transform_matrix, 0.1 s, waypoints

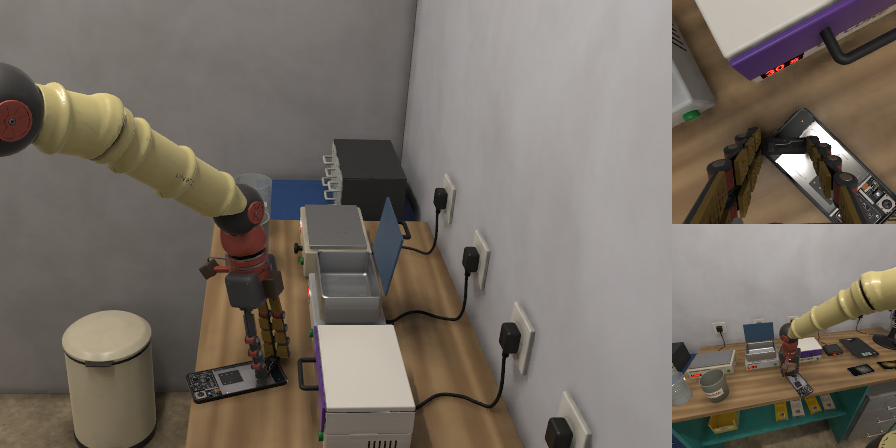R 505 330 26, 19 -6 -98, -42 -91 -3, 51. Camera 487 -725 811, 10 89 -45, 99 -8 6
matrix: 0.888 -0.421 0.186 0.505 -0.419 -0.906 -0.056 0.330 0.192 -0.028 -0.981 0.026; gripper: 0.051

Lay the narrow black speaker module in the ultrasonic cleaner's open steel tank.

matrix: 0.886 -0.425 0.186 0.505 -0.421 -0.905 -0.060 0.331 0.194 -0.025 -0.981 0.042; gripper: 0.050
